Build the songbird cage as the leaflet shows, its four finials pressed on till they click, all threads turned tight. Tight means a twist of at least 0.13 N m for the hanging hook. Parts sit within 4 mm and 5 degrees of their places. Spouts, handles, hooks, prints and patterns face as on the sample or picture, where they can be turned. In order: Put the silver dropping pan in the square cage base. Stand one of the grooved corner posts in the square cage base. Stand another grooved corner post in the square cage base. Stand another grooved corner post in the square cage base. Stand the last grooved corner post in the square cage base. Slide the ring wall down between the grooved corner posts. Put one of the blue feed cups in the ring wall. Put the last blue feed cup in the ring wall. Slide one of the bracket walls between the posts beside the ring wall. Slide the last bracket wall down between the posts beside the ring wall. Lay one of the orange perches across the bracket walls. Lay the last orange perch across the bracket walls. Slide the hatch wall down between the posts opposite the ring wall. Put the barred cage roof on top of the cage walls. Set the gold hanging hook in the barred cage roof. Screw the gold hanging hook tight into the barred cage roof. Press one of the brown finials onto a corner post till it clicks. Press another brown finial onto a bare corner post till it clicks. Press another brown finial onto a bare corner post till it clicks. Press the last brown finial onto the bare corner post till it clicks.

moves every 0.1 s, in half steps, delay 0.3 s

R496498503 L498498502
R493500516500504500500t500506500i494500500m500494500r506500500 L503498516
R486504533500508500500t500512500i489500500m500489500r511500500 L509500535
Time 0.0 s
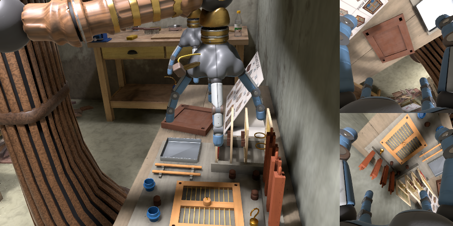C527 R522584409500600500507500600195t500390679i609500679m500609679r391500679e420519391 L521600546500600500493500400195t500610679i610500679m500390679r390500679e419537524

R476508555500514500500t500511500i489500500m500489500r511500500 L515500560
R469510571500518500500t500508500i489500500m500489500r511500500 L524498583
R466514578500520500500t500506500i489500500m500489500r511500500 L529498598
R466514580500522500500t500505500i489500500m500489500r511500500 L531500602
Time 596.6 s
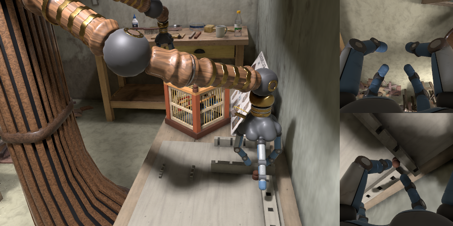C527 R563653451500600501599500485032t500474679i645500658m500526679r354500658e472545415 L482645767499600500562500421060t500540679i540500679m500460678r460500678e472547667

R500542498500496500500
R500546498498496500500
R499536496498496500500e514512530
R498522498
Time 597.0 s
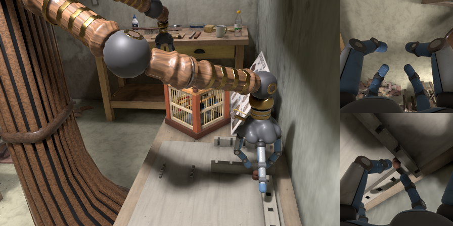C527 R563657451500600500599500486032t500474679i645500657m500526679r354500658e472547418 L482645767499600500562500421060t500540679i540500679m500460678r460500678e473547666

hold
hold
hold
R498498498500504498500t500504500m500497500
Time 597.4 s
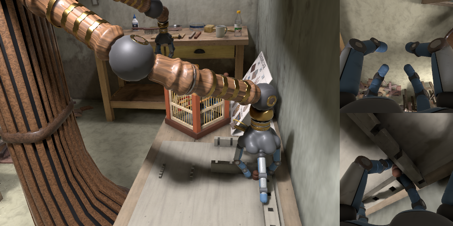C527 R564664451499600500599501488032t500474679i645500657m500526679r354500658e473549421 L482645767499600500562500421060t500540679i540500679m500460678r460500678e473547666

R498498498498508498500t500506500m500494500
R498498500498508498500t500506500
R498498500498506500500t500506500m500494500
R496498499498504500500t500506500m500494500
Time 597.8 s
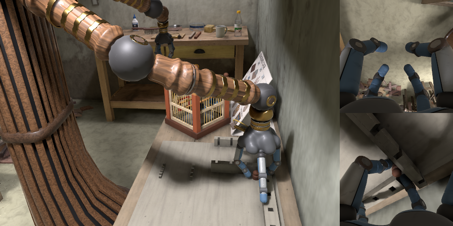C527 R563663450500600499599500485026t500477679i645500657m500524679r354500658e473549420 L482645767499600500562500421060t500540679i540500679m500460678r460500678e473547666

R498494498t500502499m500496498
R498478498t500505496i498500502m500491494r503500503
R496454501t500508494i495500504m500487491r508500506
R488430510502496500500t500510494i492500506m500486492e501468473
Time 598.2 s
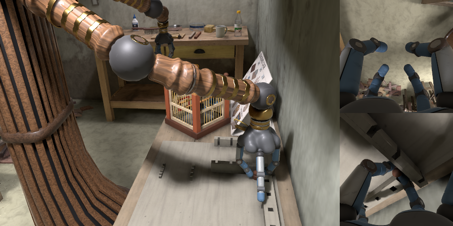C527 R563663451500600497598499482019t500481680i645500657m500520681r354500658e473549421 L482645767499600500562500421060t500540679i540500679m500460678r460500678e473547666

R478418524502494502500i492500506r508500506e498460470
R466420545502492502500t500510495i492500506m500486493r508500506e497466474
R458430561502492502500i492500505r508500505e499476482
R454436568502494502500i492500505r508500505e499478486
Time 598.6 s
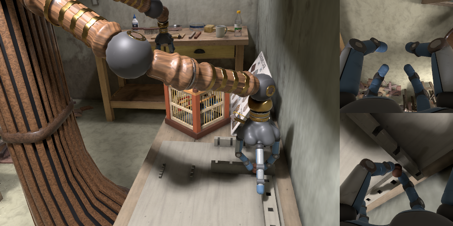C527 R561650453500600498599499485017t500482679i638500663m500519678r363500664e472542414 L482645767499600500562500421060t500540679i540500679m500460678r460500678e473547667

R452436568i492500505r508500505e502478489
R450436568502498502500i494500504r508500505e505480495
R452436568i494500504r509500505e510478500
R452434570i494500504r509500504e516478507
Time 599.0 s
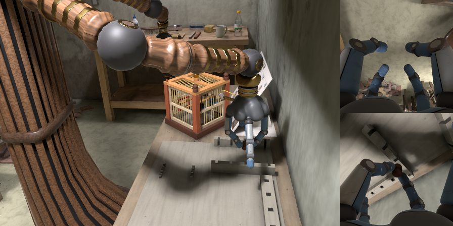C527 R552635468501600499599499489017t500482679i629500669m500519679r372500671e470537408 L482645767499600500562500421060t500540679i540500679m500460678r460500678e472547667

R452434570i494500504r507500503e518478511
R452436570i493500504e519480513
R450438570e521480516
R450436570500498502500
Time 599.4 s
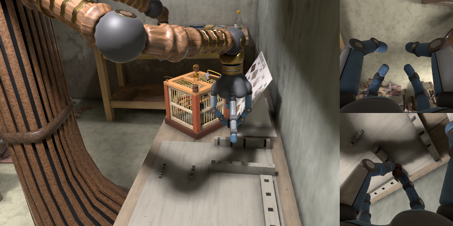C527 R542621483501600499599499489017t500482679i622500674m500519679r383500676e472531407 L482645767499600500562500421060t500540679i540500679m500460678r460500678e473547666

R450438570
R450442570
R451442572e531480533
R449442573500498502500e533476536
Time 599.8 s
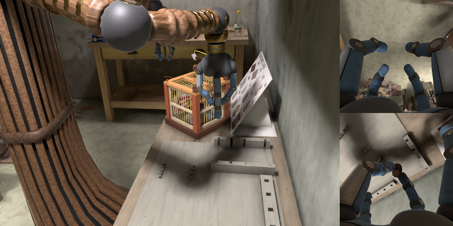C527 R533609497501600499599499490017t500482679i617500677m500519679r384500677e476527411 L482645767499600500562500421060t500540679i540500679m500460678r460500678e473547666

R449444573e534480542
R445458575e534492549
R444472580e535496558
R440490582e535504565
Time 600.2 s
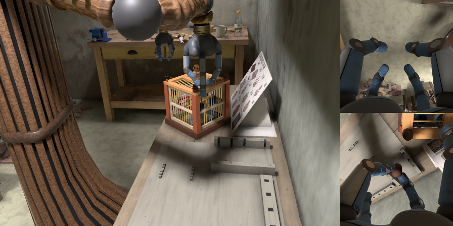C527 R522596513500600499600500491017t500482679i617500677m500519679r384500677e483522418 L482645767499600500562500421060t500540679i540500679m500460678r460500678e473547666

R443504584502498500500e531514569
R441516584e528522572
R440524582e525526577
R442528582e521528581
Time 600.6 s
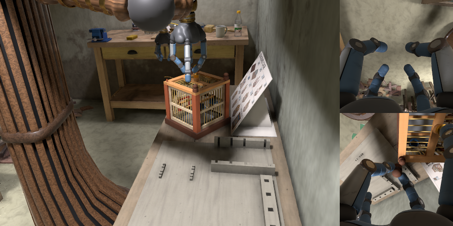C527 R510592531500600499600500491017t500482679i617500677m500519679r384500677e490523431 L482645767499600500562500421060t500540679i540500679m500460678r460500678e473548666

R442528580e519524580
R447526575502498502500
R453526566
R467528543
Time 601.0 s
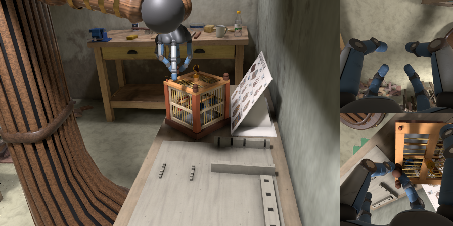C527 R498597550500600499600500492017t500482679i617500677m500519679r384500677e495528448 L482645767499600500562500421060t500540679i540500679m500460678r460500678e473547666

R483528517
R493518503
hold
hold
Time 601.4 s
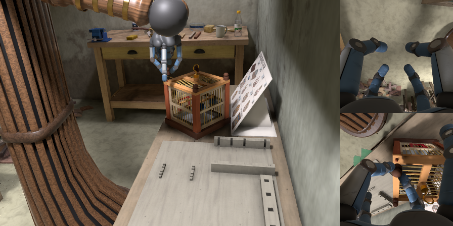C527 R490605562499600499600501492017t500482679i617500677m500519679r384500677e496533458 L482645767499600500562500421060t500540679i540500679m500460678r460500678e473548666

hold
hold
R497502496
R497508494
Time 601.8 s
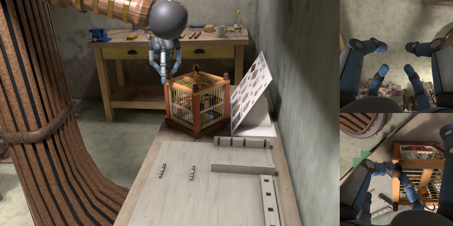C527 R489605562499600500600501492017t500482679i617500677m500519679r384500677e495534458 L482645767499600500562500421060t500540679i540500679m500460678r460500678e473547666

R497510496
R499508496
R498506498
R498506498
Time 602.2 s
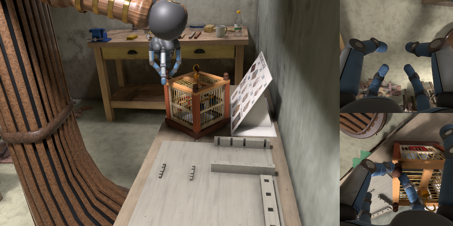C527 R489607562499600500600501492017t500482679i617500677m500519679r384500677e495534458 L482645767499600500562500421060t500540679i540500679m500460678r460500678e473547666

R496508499
R497508496e502496510
Re503492507
hold
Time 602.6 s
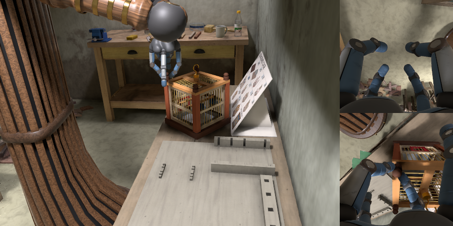C527 R490608562499600500600501492017t500482679i617500677m500519679r384500677e495535458 L482645767499600500562500421060t500540679i540500679m500460678r460500678e473547666

R498498498500500500500
hold
Rt500512493m501484491r499500500
R498502498t500518490i501500499m501475485r498500499
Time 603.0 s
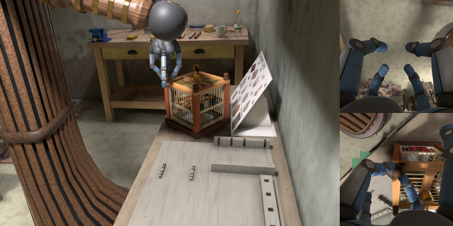C527 R490609562499600500600501492017t500482679i617500677m500519679r384500677e495534458 L482645767499600500562500421060t500540679i540500679m500460678r460500678e473547666

R498506498t500519488i500500499m501473483r499500500
R498510498i499500500
R498510498m500472482r501500501
R497510496
R497514496
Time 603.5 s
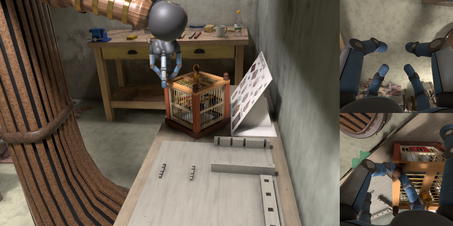C527 R490610562499600500600501492016t500483678i617500676m500519678r383500676e495535458 L482645767499600500562500421060t500540679i540500679m500460678r460500678e473547666

R498518498
R498498498
hold
hold
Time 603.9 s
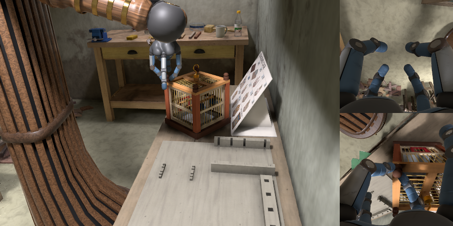C527 R490611562500600500600500492016t500483678i616500677m500518678r384500677e495536458 L482645767499600500562500421060t500540679i540500679m500460678r460500678e473547666

hold
hold
hold
Rt500516491m500476486
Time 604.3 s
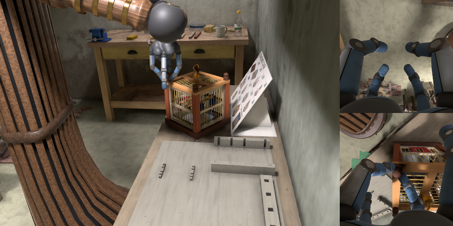C527 R490611562499600500600501492016t500482678i616500677m500518678r384500677e495536458 L482645767499600500562500421060t500540679i540500679m500460678r460500678e473548666

Rt500507497m500490495
Rt500499500m500501500
hold
Rt500499499m500501499
Rt500498499m500502499
Rt500496500i502500499m500504500r498500499
R498500498t500488501i515500492m500512501r485500491
Rt500487501i521500489m500513501r481500489
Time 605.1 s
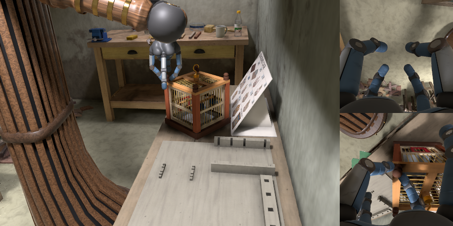C527 R489611562499600500600501492021t500480678i616500677m500521678r384500677e495536458 L482645767499600500562500421060t500540679i540500679m500460678r460500678e473547666

Ri517500490r481500488
Ri515500489r484500489
Ri505500495r489500491
Ri506500495
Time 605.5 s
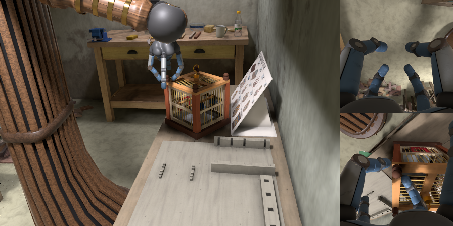C527 R489611562499600500600501492046t500467679i636500666m500533679r366500667e494536458 L482645767499600500562500421060t500540679i540500679m500460678r460500678e473547666

Ri504500497r498500498
Rr497500497
Ri505500496r497500497
R497498496i505500496r497500497
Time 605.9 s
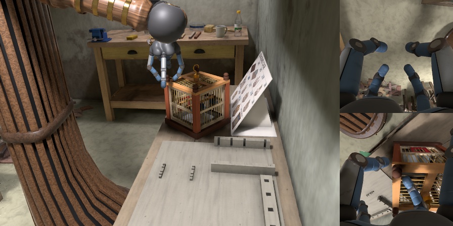C527 R489611562499600500600501492049t500466679i638500665m500535679r359500662e494536458 L482645767499600500562500421060t500540679i540500679m500460678r460500678e473547666

R495482497i505500495r497500497
R491458498r497500497
R487432496500498500500i504500496r497500497e511468504
R484414489500496500500i503500497e514454499
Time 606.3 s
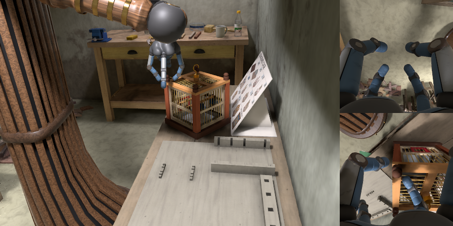C527 R489610562499600500600501492049t500466679i643500661m500535679r361500663e495535458 L482645767499600500562500421060t500540679i540500679m500460678r460500678e473547666

R481422463500486500500i503500497e507456472
R477446429500474500500e495468440
R475468409500466500500i503500497e485476419
R476484403500464500500i503500497e477480411
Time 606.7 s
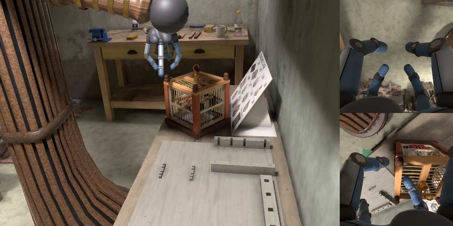C527 R487594559500600500600500497049t500466679i641500662m500535679r363500665e497527455 L482645767499600500562500421060t500540679i540500679m500460678r460500678e473547666

R475492401498462500500i503500497
R474494403498462502500i503500497
R476494405498464502500i503500497
R476494403498464500500e454478407
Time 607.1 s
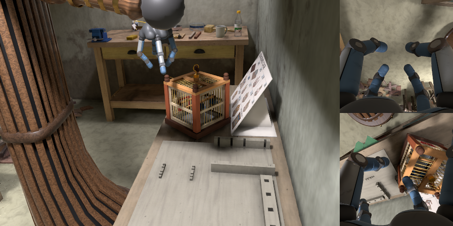C527 R481589536501600501596499528049t500466679i638500664m500535679r363500665e491522435 L482645767499600500562500421060t500540679i540500679m500460678r460500678e473547666

R475494401498462500500i505500496e448472406
R475494401498464500500i506500495e440474407
R476494407498466500500e437474414
R478492415498468500500i505500496
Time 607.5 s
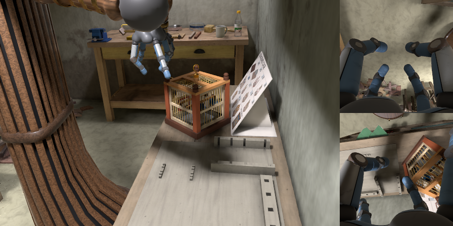C527 R477588518501600501586499551049t500466679i637500665m500535679r363500665e480518413 L482645767499600500562500421060t500540679i540500679m500460678r460500678e473548666

R484494434498476502500i505500496
R487496454500484502500i505500496
R493498475500490500500i504500496
hold
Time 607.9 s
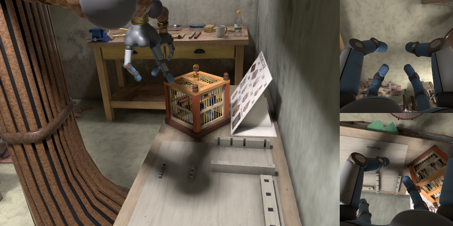C527 R472586500500600501572499569049t500466679i642500661m500535679r363500665e466513396 L482645767499600500562500421060t500540679i540500679m500460678r460500678e473548666

R498500498498500500500i503500497
Ri503500497
hold
hold
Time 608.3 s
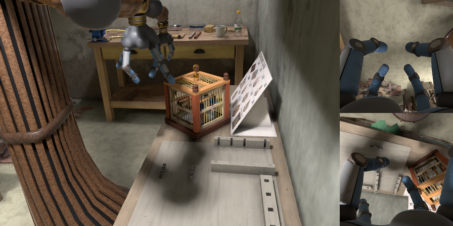C527 R472586497500600501569499572049t500466679i642500661m500535679r363500665e463513393 L482645767499600500562500421060t500540679i540500679m500460678r460500678e472548667

R497500496i503500497
hold
Ri503500497
Ri503500497
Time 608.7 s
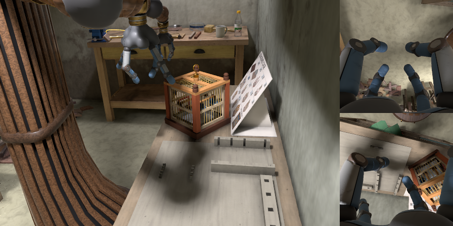C527 R472586497500600500569500572049t500466679i641500662m500535679r363500665e463513393 L482645767499600500562500421060t500540679i540500679m500460678r460500678e473548666

Ri503500497
Ri503500497
Ri503500497
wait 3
Ri506500495
hold
hold
Ri505500496
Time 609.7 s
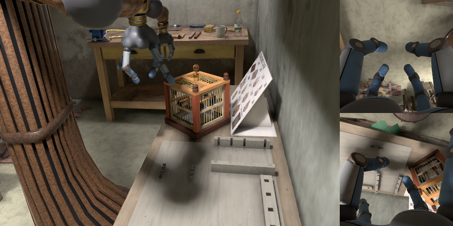C527 R472586497500600500569500572049t500466679i638500665m500535679r363500665e463513393 L482645767499600500562500421060t500540679i540500679m500460678r460500678e473548666

Ri505500496
Ri505500496
Ri504500496
hold
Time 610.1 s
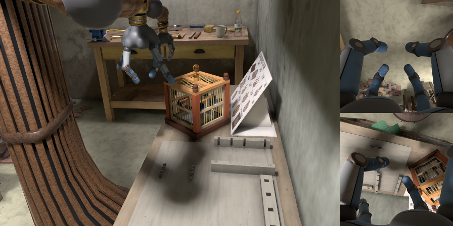C527 R472586497500600500569500572049t500466679i643500660m500535679r363500665e463513393 L482645767499600500562500421060t500540679i540500679m500460678r460500678e473548666

Ri503500497
Ri505500496
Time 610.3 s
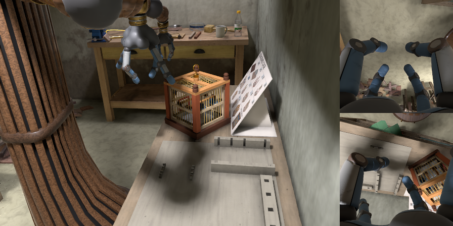C527 R472586497500600500569500572049t500466679i644500660m500535679r363500665e463513393 L482645767499600500562500421060t500540679i540500679m500460678r460500678e473548666

hold
Ri502500498
done
